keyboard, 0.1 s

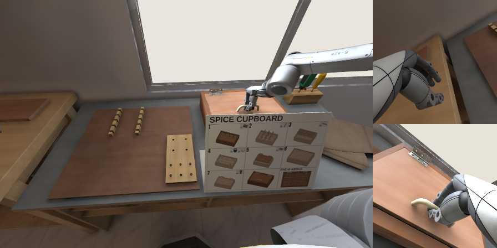R 296 458 547, -1 100 0, -8 0 100, 0, tips 18 47 133, 24 56 136, 6 45 130, -11 49 131. L -632 363 298, 0 100 0, 31 0 -95, 24, tips 15 -30 134, 26 -70 135, 6 -70 136, -11 -44 71. Base. Head -13 46. Camera 585, 0 72 69, 100 0 0

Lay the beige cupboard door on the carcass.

L> x1
